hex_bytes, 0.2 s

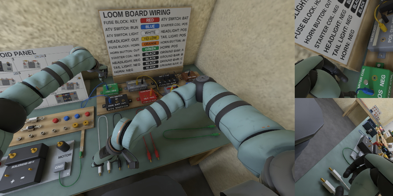R -138 501 116, 0 100 1, -96 0 -28, 11, tips 14 23 90, 15 56 91, 5 37 63. L -229 422 518, -10 99 3, -24 1 -97, 13, tips 13 -22 104, 13 -57 105, 6 -37 63. Base. Head -16 43. Camera 545, 2 74 67, 100 -3 0

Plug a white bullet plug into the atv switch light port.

80F80480D800800800DDB800800800800800800800800800800800800800800800D86800800800800800800800800800800800800800800
